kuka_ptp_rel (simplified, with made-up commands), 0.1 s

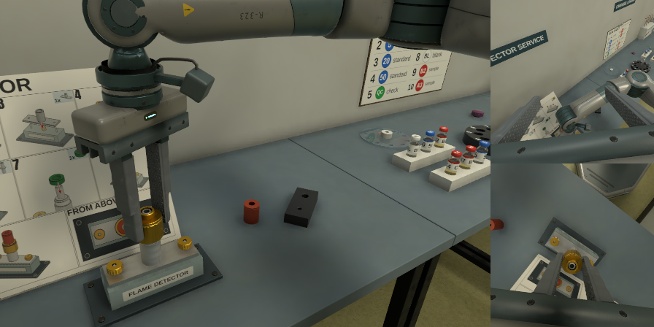R joints 93 12 -94 86 -87 87 -129, 626 18 110, 0 0 -100, -38 92 0, 37. L joints 108 30 -45 110 -93 92 45, 555 40 590, 60 -58 -55, -67 -74 6, 128. Torso joints 696. Camera 238 143 402, 72 -52 -46, -57 -82 3

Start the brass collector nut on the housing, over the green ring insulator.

R: PTP_REL {A1 0.09, A2 -0.02, A3 -0.14, A4 -0.02, A5 0.14, A6 -0.12, A7 11.79}
R: GRIP(27.1)
